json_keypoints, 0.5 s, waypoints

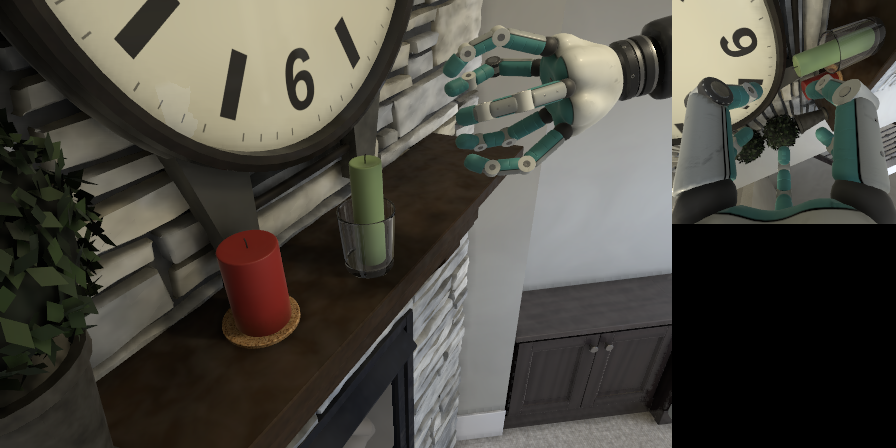R 620 -50 1815, 96 -15 -22, 8 95 -29, 88, tips 0 -52 146, 50 -16 147, 31 42 147, -30 42 146, -49 -16 146. Camera 781 433 1989, -1 -85 -52, -99 7 -10
{"arm": {"points": [504.3, -32.2, 1841.5, 615.7, -101.3, 1830.5, 624.1, 1.5, 1798.7], "thumb": [0.0, -52.0, 146.5], "index": [50.2, -16.1, 146.8], "middle": [30.7, 42.4, 146.5], "ring": [-30.2, 41.7, 146.4], "little": [-48.9, -15.7, 146.5]}}

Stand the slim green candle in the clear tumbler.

{"done": true}
